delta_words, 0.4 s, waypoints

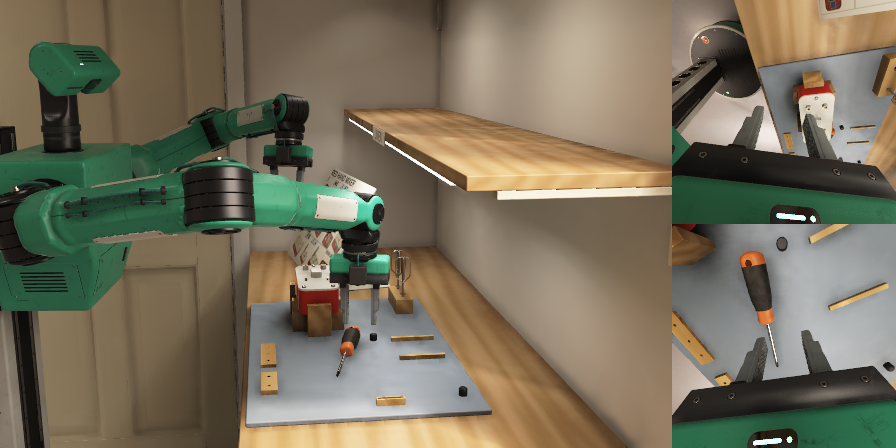R 42 480 1371, 0 100 0, 99 0 -14, 44. L -122 311 1764, -6 97 -23, 97 0 -24, 50. Base. Camera 577, 0 21 98, 100 1 0

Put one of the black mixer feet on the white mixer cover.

R right 87 up 15 near 83 ccw 14 close 13 L left 22 down 28 away 71 tipaway 13 tipright 3 B500500500
